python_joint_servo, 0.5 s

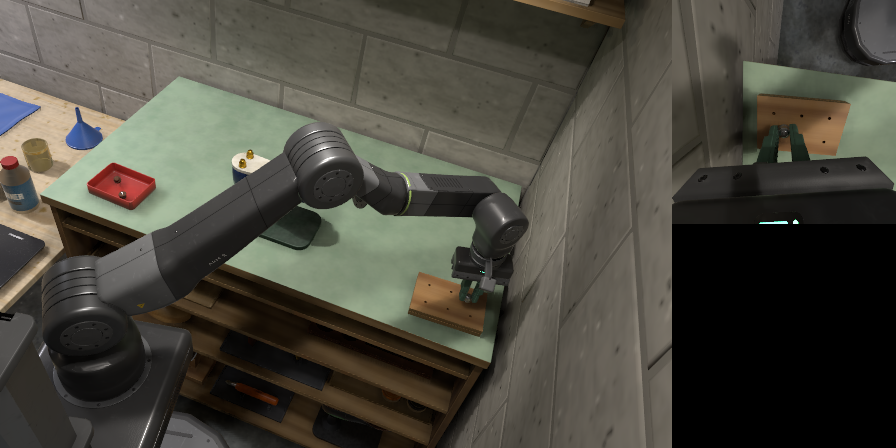R joints 62 66 38 0 74 -62, 336 -671 78, 2 -4 -100, 0 100 -4, 15. Torso joints 455. Base. Camera -413 -366 962, 71 0 -71, 12 -98 13
arm.servo_j([1.089, 1.149, 0.661, 0.000, 1.286, -1.085])
arm.gripper.move(0.015)
torso.move(0.455)
base.move(0.000, 0.000, 0.000)

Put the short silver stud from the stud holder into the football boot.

arm.servo_j([0.969, 0.869, 1.128, -0.005, 0.846, -1.470])
arm.gripper.move(0.000)
